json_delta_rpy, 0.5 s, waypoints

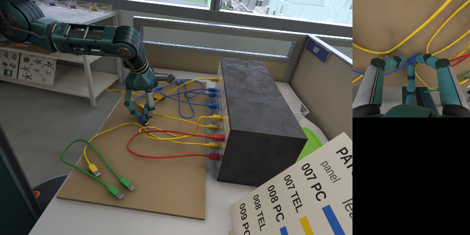R 320 -157 35, -6 -14 -99, -85 -51 13, 20, tips 0 -22 152, 19 11 152, -11 6 150. Base. Camera 35 -687 442, 52 64 -57, 81 -59 7

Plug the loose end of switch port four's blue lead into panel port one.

{"arm": {"position": {"x": 0.5, "y": -0.3, "z": 1.1}, "rotation": {"roll": 4.4, "pitch": 0.5, "yaw": -0.6}, "grip": 0.16, "thumb": {"thumb_x": 0.0, "thumb_y": 1.9, "thumb_z": 0.5}, "index": {"index_x": -1.6, "index_y": -0.6, "index_z": 0.8}, "middle": {"middle_x": -6.1, "middle_y": 3.2, "middle_z": 2.5}}, "base": {"forward": 0.2, "left": 0.0, "turn_left": 0.0}}
